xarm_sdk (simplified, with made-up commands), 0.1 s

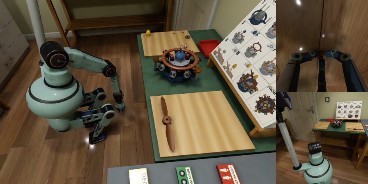R 307 78 15, -1 -1 -100, 68 -73 0, 19, tips 0 -18 145, 15 9 145, -15 8 145. Base. Camera 72 -860 1342, 28 61 -74, 89 -46 -4
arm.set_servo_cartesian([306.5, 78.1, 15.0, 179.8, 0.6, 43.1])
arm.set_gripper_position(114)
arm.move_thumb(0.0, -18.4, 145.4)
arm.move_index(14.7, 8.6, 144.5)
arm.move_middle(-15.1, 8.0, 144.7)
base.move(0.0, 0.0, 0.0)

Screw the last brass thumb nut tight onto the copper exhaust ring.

arm.set_servo_cartesian([306.5, 78.1, 15.0, 179.9, 0.7, 43.0])
arm.set_gripper_position(24)
arm.move_thumb(0.0, -7.4, 140.4)
arm.move_index(2.7, 1.6, 138.3)
arm.move_middle(-1.8, 1.0, 138.0)
base.move(0.2, 0.0, 0.0)
